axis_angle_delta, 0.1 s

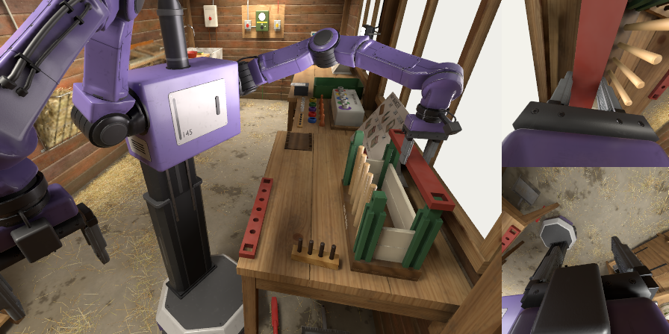R 367 -459 328, 0 0 -100, 0 -100 0, 94. L 645 314 260, 0 0 -100, -88 -48 0, 46. Base. Camera 710 -461 638, -55 64 -53, 76 65 -2

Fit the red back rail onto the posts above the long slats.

right position: 0.0 0.0 0.0
left position: -0.1 0.0 -1.2; rotation: -0.38 -0.91 0.16 0.2; gripper: 3.8
base: 0.0 0.0 0.0
